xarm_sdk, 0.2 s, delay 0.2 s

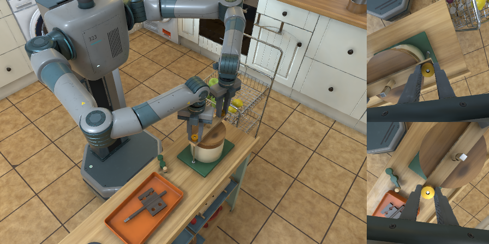R 628 -11 206, 0 0 -100, 88 47 0, 29. L 632 177 205, 0 0 -100, 28 96 0, 27. Base. Camera 1048 -582 1090, -43 51 -75, 77 64 0
right.set_servo_cartesian([627.7, -11.1, 206.3, 179.8, 0.0, 117.9])
right.set_gripper_position(192)
left.set_servo_cartesian([631.7, 176.6, 204.7, 180.0, 0.0, 163.9])
left.set_gripper_position(180)
base.move(0.0, 0.0, 0.0)

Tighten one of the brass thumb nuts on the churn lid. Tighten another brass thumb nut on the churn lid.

right.set_servo_cartesian([628.2, -11.0, 206.3, 179.9, 0.0, 92.3])
right.set_gripper_position(292)
left.set_servo_cartesian([632.5, 176.6, 204.6, 180.0, 0.0, 138.3])
left.set_gripper_position(259)
base.move(0.1, -0.1, 0.0)
